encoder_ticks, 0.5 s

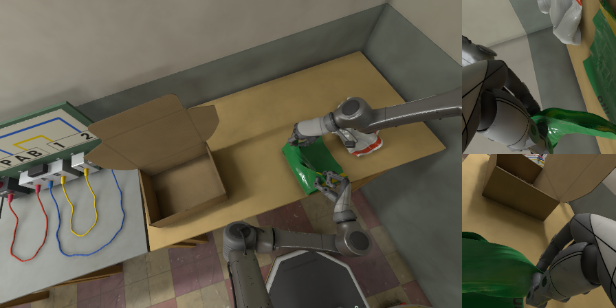R joints 92 54 -120 98 1 10 88, 644 -79 945, 6 15 -99, 37 91 17, 0, tips 19 46 121, 19 61 123, 7 48 68, -11 47 60. L joints 51 13 -96 110 -39 -100 25, 505 -90 949, 88 38 -27, -44 87 -22, 0, tips 18 -42 122, 20 -56 124, 7 -48 68, -11 -47 60. Torso joints 738. Base. Camera 344 195 1693, 43 -2 -90, -30 -94 -12
3093,2668,688,3160,2063,2160,3049,0,19,46,121,19,61,123,7,48,68,-11,47,60,2623,2192,956,3304,1604,916,2337,0,18,-42,122,20,-56,124,7,-48,68,-11,-47,60,738,0,0,2048

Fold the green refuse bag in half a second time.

2944,2735,809,3115,2059,2229,2937,0,23,75,104,25,33,103,7,48,68,-11,47,60,2690,2138,901,3219,1694,985,2217,0,22,-73,106,27,-27,100,7,-48,68,-11,-46,60,738,0,0,2048
